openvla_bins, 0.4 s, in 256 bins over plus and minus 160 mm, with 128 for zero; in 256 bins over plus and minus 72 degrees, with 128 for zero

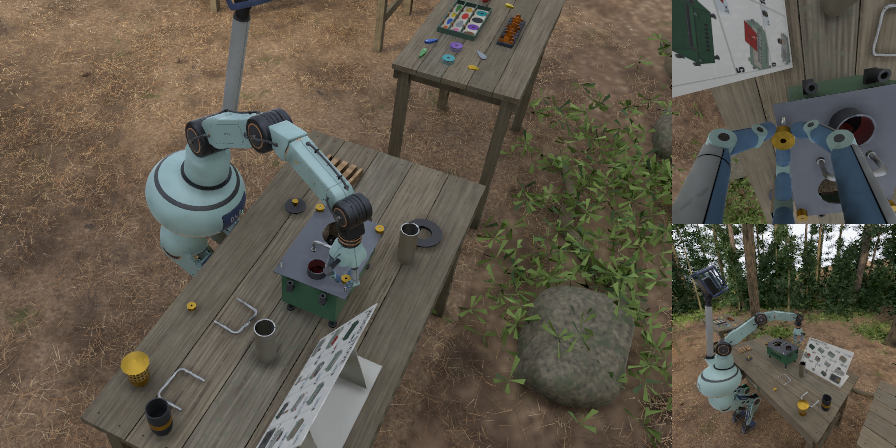R 26 145 1746, -5 70 71, -43 -66 62, 21, tips 0 -19 146, 15 9 146, -17 9 146. Base. Camera 1575, 5 -70 -71

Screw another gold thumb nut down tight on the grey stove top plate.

128 129 129 128 128 128 11 128 128 128 128 128 128 128 128 127 128 128 128
